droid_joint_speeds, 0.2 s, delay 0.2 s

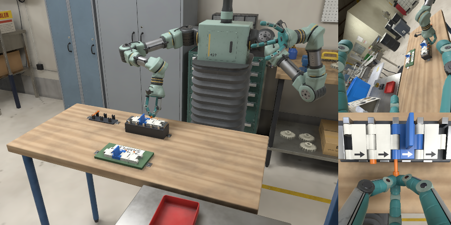R joints 74 50 -85 116 -150 96 -21, 515 -236 963, 35 0 -94, -47 -86 -18, 0, tips 0 -3 145, 4 6 146, -5 5 146. L joints 37 43 26 135 -103 98 -137, 375 221 1321, 49 -86 -12, -83 -42 -37, 142, tips 0 82 147, 71 -41 147, -71 -41 147. Torso joints 443. Base. Camera 1649 290 1571, -84 -33 -43, -36 93 -1

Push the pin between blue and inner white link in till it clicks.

[0.01, -0.04, 0.01, -0.09, 0.02, -0.02, -0.04, 0.68, 0.000, 0.000, 0.000, 0.000, 0.000, 0.000, 0.000, 0.000, 0.000, 0.00, 0.00, 0.01, 0.01, 0.00, 0.00, 0.01, 0.00, 0.000, 0.000, 0.000, 0.000, 0.000, 0.000, 0.000, 0.000, 0.000, 0.000, 0.000, 0.000, 0.00]
